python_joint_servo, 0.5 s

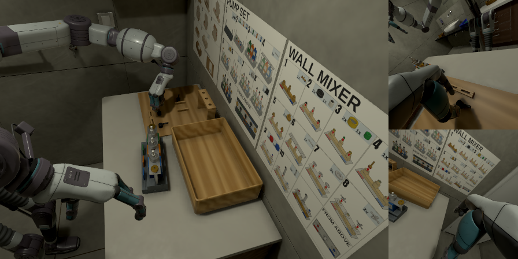R joints 62 60 -17 125 60 -99 38, 613 -354 1210, 1 0 -100, 100 0 1, 119, tips 21 -14 152, 30 130 154, 6 130 154. L joints 95 50 -89 70 123 -86 -104, 715 347 945, 1 -2 -100, 48 88 -2, 19, tips 21 -31 153, 23 -85 155, 9 -55 93. Torso joints 513. Camera 765 -637 1711, 10 72 -69, 99 -11 2
right.servo_j([1.074, 1.054, -0.288, 2.177, 1.055, -1.729, 0.667])
right.gripper.move(0.119)
right.move_thumb(0.021, -0.014, 0.152)
right.move_index(0.030, 0.130, 0.154)
right.move_middle(0.006, 0.130, 0.154)
left.servo_j([1.665, 0.881, -1.545, 1.223, 2.144, -1.506, -1.818])
left.gripper.move(0.019)
left.move_thumb(0.021, -0.031, 0.153)
left.move_index(0.023, -0.085, 0.155)
left.move_middle(0.009, -0.055, 0.093)
torso.move(0.513)

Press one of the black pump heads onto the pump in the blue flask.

right.servo_j([1.073, 1.054, -0.289, 2.176, 1.055, -1.729, 0.667])
right.move_middle(0.006, 0.130, 0.155)
left.servo_j([1.652, 0.873, -1.547, 1.213, 2.130, -1.500, -1.832])
left.move_index(0.022, -0.085, 0.155)
